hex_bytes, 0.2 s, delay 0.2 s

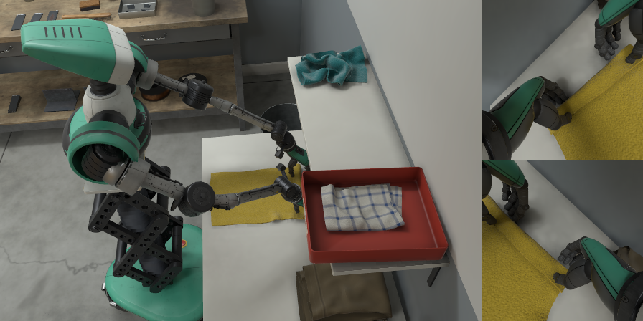R 151 1442 1041, -12 99 6, 97 10 23, 27, tips 15 26 125, 21 68 125, 4 68 125, -12 69 122, -27 71 110. L 146 1442 1207, -12 99 -8, -97 -10 20, 28, tips 15 -25 124, 21 -68 125, 4 -68 125, -13 -69 121, -27 -71 109. Base. Camera 2241, -4 74 67, 100 6 0

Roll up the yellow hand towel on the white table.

800800800800800800B43800800800800800800800800800800800800800800800800800800800800800B47800800800800800800800800800800800800800800800800800800
